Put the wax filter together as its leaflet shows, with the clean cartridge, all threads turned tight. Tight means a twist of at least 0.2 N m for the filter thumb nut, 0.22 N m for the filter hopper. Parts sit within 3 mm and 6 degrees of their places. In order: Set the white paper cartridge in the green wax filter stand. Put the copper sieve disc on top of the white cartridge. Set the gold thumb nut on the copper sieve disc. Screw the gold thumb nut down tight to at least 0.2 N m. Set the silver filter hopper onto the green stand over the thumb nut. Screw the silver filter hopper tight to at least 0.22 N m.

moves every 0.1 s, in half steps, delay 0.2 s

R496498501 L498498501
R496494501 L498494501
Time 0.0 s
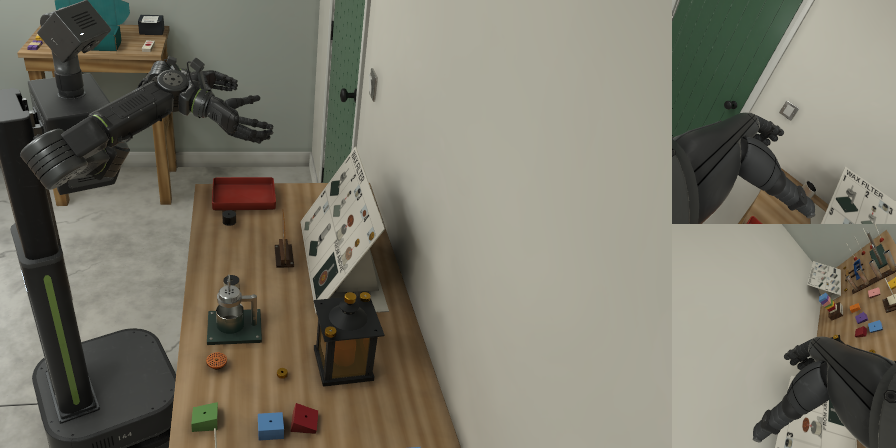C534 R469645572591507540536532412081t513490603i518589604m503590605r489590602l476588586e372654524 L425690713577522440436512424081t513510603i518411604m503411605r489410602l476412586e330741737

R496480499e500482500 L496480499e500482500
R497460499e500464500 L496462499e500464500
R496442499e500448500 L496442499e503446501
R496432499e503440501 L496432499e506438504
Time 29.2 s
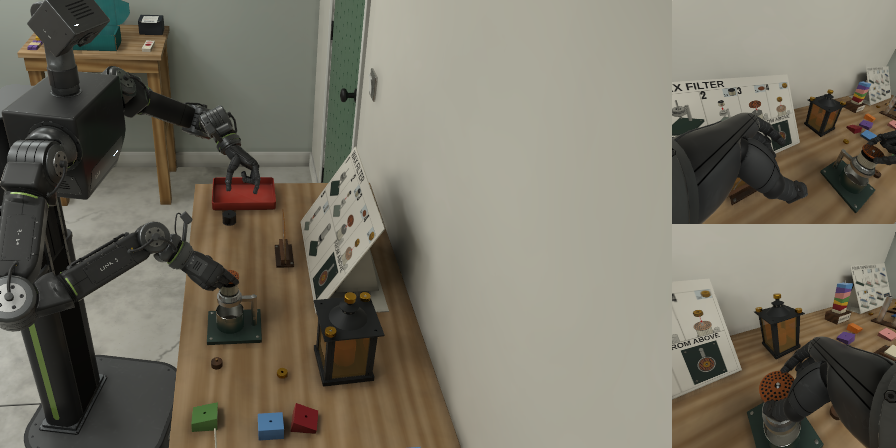C534 R454731534545574551575500434026t513511604i513562605m505538553r491535547l482535543e356712483 L454709598494571430400500508037t512495605i513427606m506463562r492467555l482468550e409711695

hold
hold
R498500501498500501500
hold
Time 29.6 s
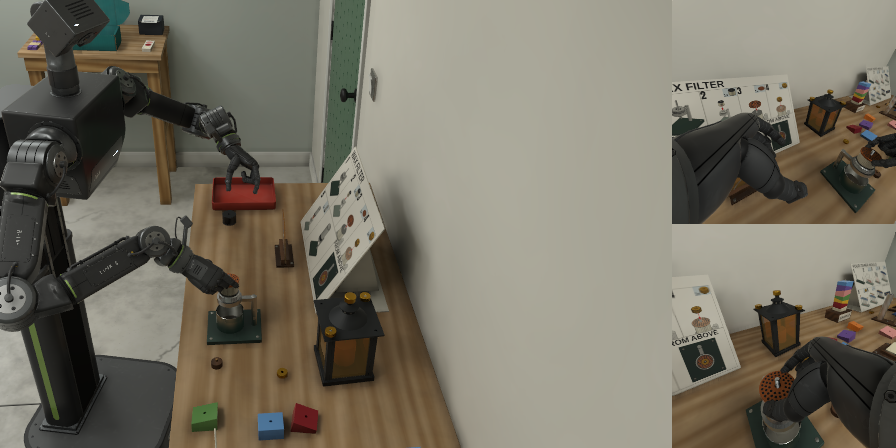C534 R453734534545574551575500434026t513511604i513562605m505538553r491535547l482535543e356713483 L454709598494571430400500508037t512495605i513427606m506463562r492467555l482468550e409711695

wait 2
Rt501507500i501493499
R499498503t499500500i500499500
R499496503t500499500i500501500
R498490501t500499500i500502500
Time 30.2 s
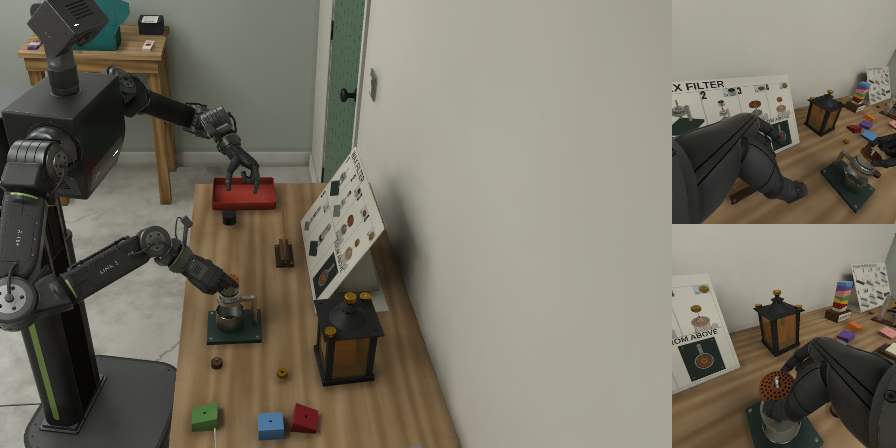C534 R453734534545574550575500434027t513510605i513562606m505538553r491535547l482535543e356713483 L454709598494571430400500508037t512495605i513427606m506463562r492467555l482468550e409711695

R497466497t500498500i500502500
R497436491t500498500i500503500
R509410484t500493500i500510500m500499504r500499503l500500502e530458477
R523400480t500493500i500511500m500500505l500499502e542456479
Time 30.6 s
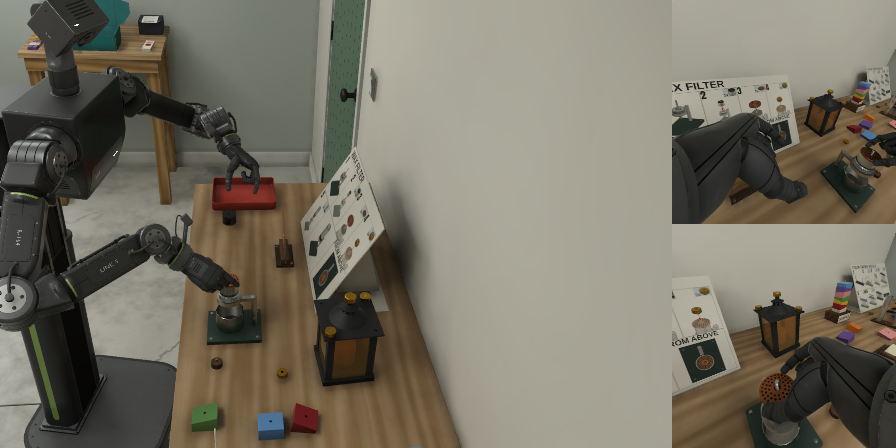C534 R453731534545574550575500434030t513508605i513565606m505538553r491535547l482535543e356713483 L454709598494571430400500508037t512495605i513427606m506463562r492467555l482468550e409711695

R524422483t500496500m500500505r500498504l500498505
Rm500500505r500500505l500499503
Rt500501500m500499504r500500504
Rm500499503l501500501
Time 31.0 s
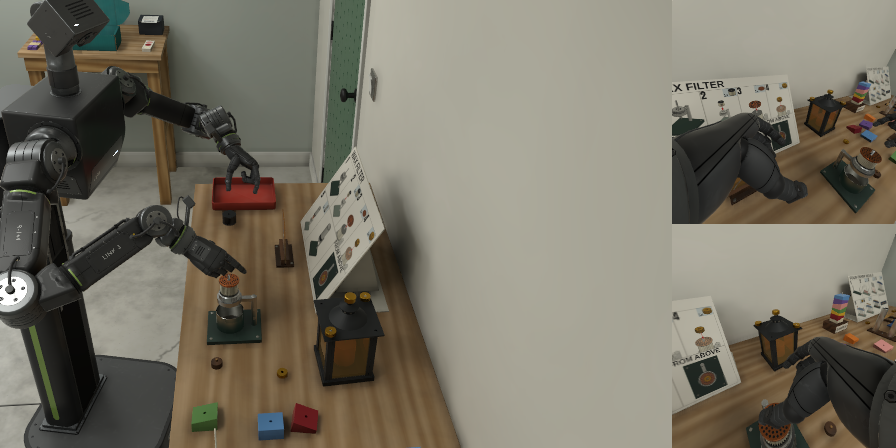C534 R457718531545574550575500434042t513502605i513576606m505537558r491533551l482533546e361707480 L454709598494571430400500508037t512495605i513427606m506463562r492467555l482468550e409711695

R498496501m500500502r500500502l501500501
Rl500500501
Rl500500501
Rm500500501l500500501
Rt500497500i502504500m499501510
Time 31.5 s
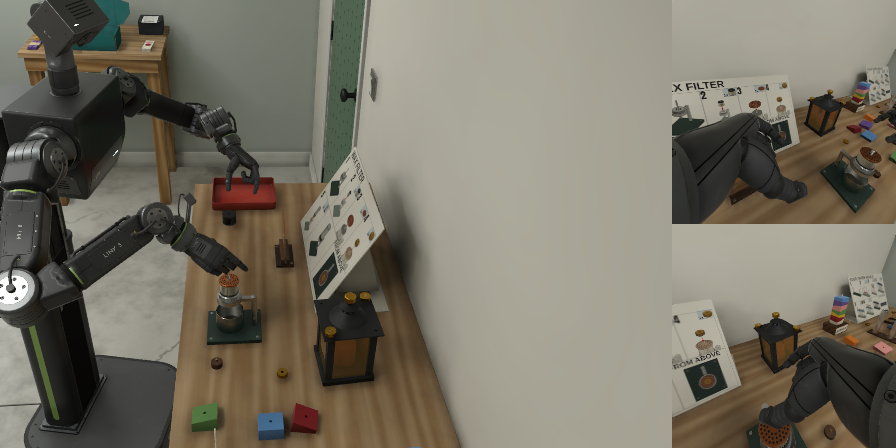C534 R457716531545574550575500434041t513503605i513576606m505537562r492534555l482533548e362706479 L454709598494571430400500508037t512495605i513427606m506463562r492467555l482468550e409711695

Rt500492500i504509500m499511528
Rt500488499i505510499m499535539
Rt500490498i505508498m501546531l500500501
Rm501537515
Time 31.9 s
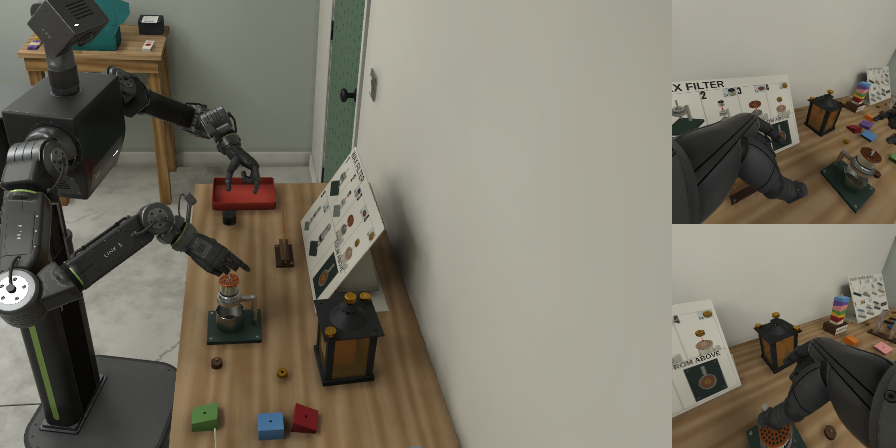C534 R457716531545574550575500434052t513497605i515583606m504541583r492534555l482533549e362706480 L454709598494571430400500508037t512495605i513427606m506463562r492467555l482468550e409711695

Rm501523502
Rt500499500m500511499
Rl501500500
hold
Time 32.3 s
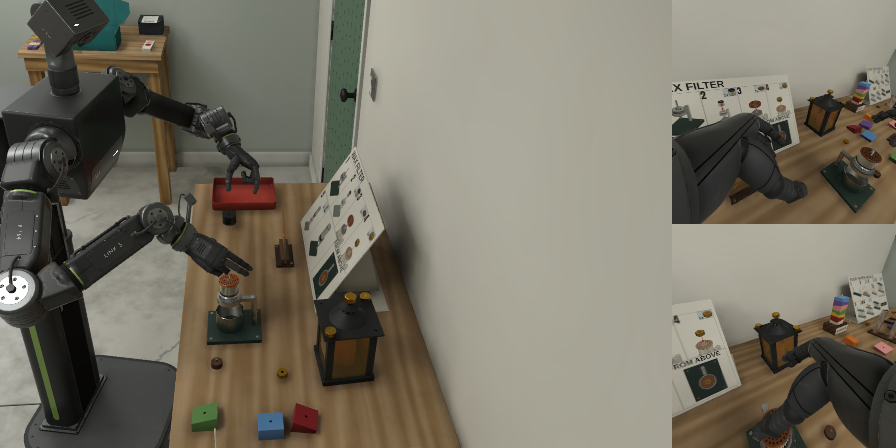C534 R457716531545574550575500434081t513490603i519585606m505586606r492534555l482533550e362706480 L454709598494571430400500508037t512495605i513427606m506463562r492467555l482468550e409711695

hold
hold
R504508494496496501500t500510501i501497500m500494500
R513520487491490503500t500515501i501491500m500488500
R525538475481482506500t500514500i501492499m500487500
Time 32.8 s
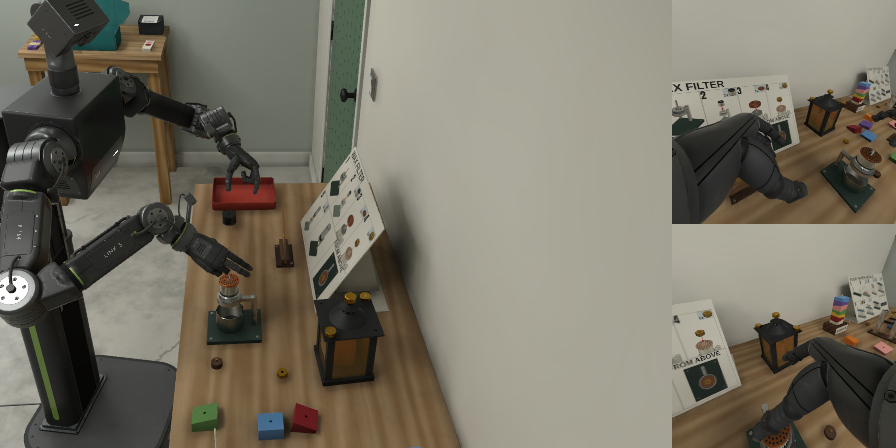C534 R457716531545574550575500434081t513490603i519585606m505590605r492534555l482533550e362706480 L454709598494571430400500508037t512495605i513427606m506463562r492467555l482468550e409711695

R533550468475474508500t500512500i500495498m500487500
R540558461470470510500t500506500i500494499m500488500
R541560459468470511500t500504500i500499500m500499500
R543562458468470511500t500509500i500496500m500499500r500500499l500500499
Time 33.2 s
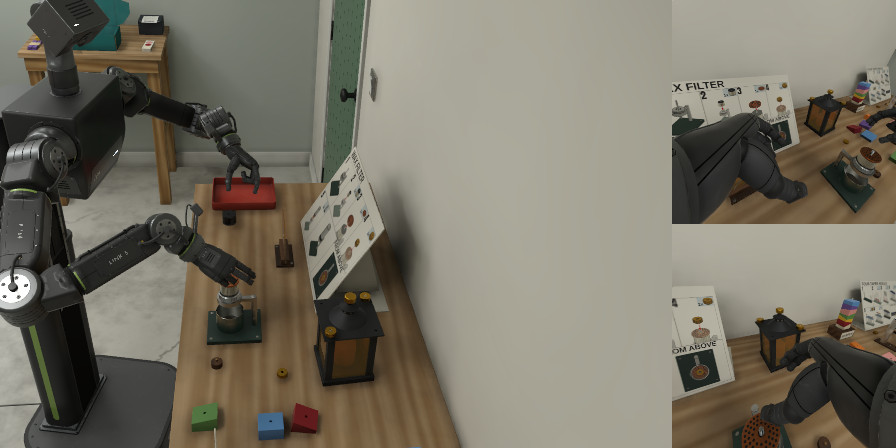C534 R461723527537581547581496442055t513507604i520575605m505574605r492534555l482533550e363705479 L454709598494571430400500508037t512495605i513427606m506463562r492467555l482468550e409711695

R543562458468470511500t500503500i500495500m500497500r500501500l500499500
R543562460468468511500r500501500
R543562460468468511500t500501500i500498500m500498500r500500501l500500501
R541562461468468511500t500499500i500498500m500499500
